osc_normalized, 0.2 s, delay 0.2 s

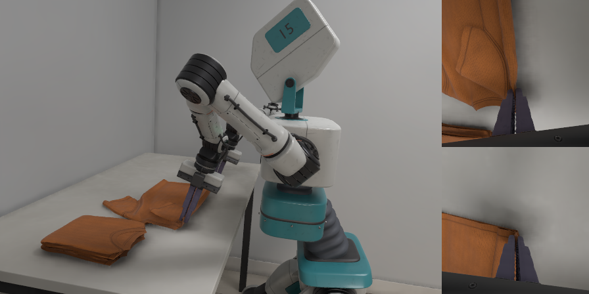R 362 -254 808, 31 1 -95, -95 -1 -31, 4. L 358 125 808, 31 0 -95, -95 -1 -31, 4. Base. Camera 76 1053 1213, 19 -96 -18, -98 -21 6

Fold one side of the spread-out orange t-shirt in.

[-0.062, -0.001, -0.004, 0.000, 0.064, 0.001, 0.98, -0.064, 0.000, 0.002, -0.001, 0.066, -0.001, 0.98, 0.000, 0.000, 0.000]
